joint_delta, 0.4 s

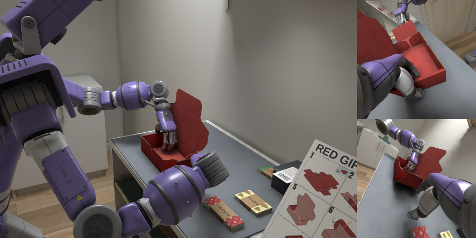R joints 42 44 -2 96 94 -73 -59, 497 -241 875, 18 33 -93, 41 83 38, 37, tips 15 10 125, 15 81 126, 6 43 74, -10 40 66. L joints 78 23 -41 73 77 -91 -50, 530 81 844, -17 6 -98, -7 99 7, 39, tips 15 -18 124, 21 -71 125, 4 -73 124, -12 -69 121. Torso joints 406. Base. Camera 40 -938 1411, 45 81 -37, 88 -48 2

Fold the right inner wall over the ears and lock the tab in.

R545486461533478494553473t501522497i502476496m500500497r500500498 L499499496493497500499499t500498500i500499500m500499501r500501500 B500500500
